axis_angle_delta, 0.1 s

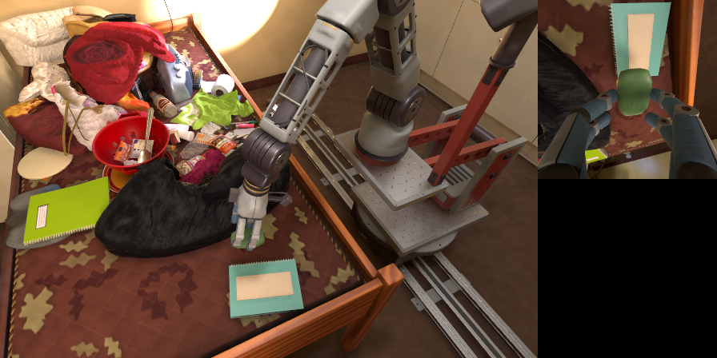R 867 158 819, 28 1 -96, 31 95 10, 44, tips 19 -20 151, 18 40 152, -18 34 147, -18 -34 147. Base. Camera 981 592 1504, -26 -61 -74, -91 40 -1

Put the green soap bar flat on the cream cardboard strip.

position: 1.0 2.8 -4.3; rotation: -0.98 -0.02 0.17 1.4; gripper: 3.0; thumb: 0.0 1.1 -0.3; index: 0.0 -2.0 -0.2; middle: 0.0 -0.1 0.0; ring: 0.0 0.0 0.0
base: 0.0 0.0 0.0
